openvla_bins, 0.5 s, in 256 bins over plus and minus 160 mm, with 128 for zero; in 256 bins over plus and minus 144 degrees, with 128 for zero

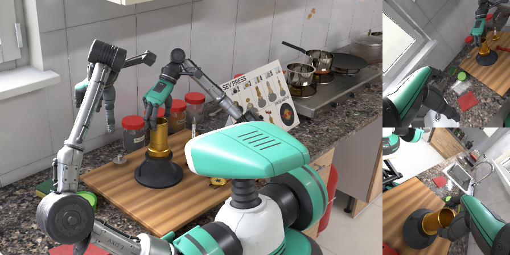R -103 -15 1568, -4 88 47, -61 36 -71, 49, tips 15 16 124, 23 80 125, 6 80 125, -10 42 56, -22 42 51. L -213 -23 1153, -3 88 48, 48 43 -77, 96, tips 15 12 123, 21 -106 124, 4 -106 125, -13 -107 122, -28 -104 102. Base. Camera 972, 4 -88 -47

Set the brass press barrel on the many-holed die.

127 130 129 128 128 128 90 128 128 128 128 128 128 128 128 128 128 128 128 128 128 128 128 128 128 128 128 128 255 128 128 128 128 128 128 128 128 128 128 128 128 128 128 128 128 128 128
